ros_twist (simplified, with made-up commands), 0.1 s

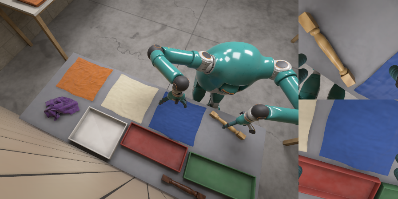R 331 -426 275, 0 0 -100, 0 100 0, 126, tips 0 -75 146, 12 74 147, -12 74 147. L 413 -36 195, 0 0 -100, 26 -96 0, 115, tips 0 67 145, 12 -66 147, -12 -66 147. Base. Camera 697 -565 1116, -42 0 -91, -5 100 2

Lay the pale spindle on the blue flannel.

right_twist: {linear: {x: 0.000, y: 0.000, z: 0.000}, angular: {x: 0.00, y: 0.00, z: 0.00}}
right_gripper: {position: 0.126}
right_thumb: {thumb_x: 0.000, thumb_y: 0.000, thumb_z: 0.000}
right_index: {index_x: 0.000, index_y: 0.000, index_z: 0.000}
right_middle: {middle_x: 0.000, middle_y: 0.000, middle_z: 0.000}
left_twist: {linear: {x: -0.030, y: 0.028, z: -0.058}, angular: {x: 0.00, y: 0.00, z: 0.32}}
left_gripper: {position: 0.107}
left_thumb: {thumb_x: 0.000, thumb_y: 0.000, thumb_z: 0.000}
left_index: {index_x: 0.000, index_y: 0.018, index_z: -0.003}
left_middle: {middle_x: 0.000, middle_y: 0.018, middle_z: -0.004}
cmd_vel: {linear: {x: 0.000, y: 0.000}, angular: {z: 0.00}}
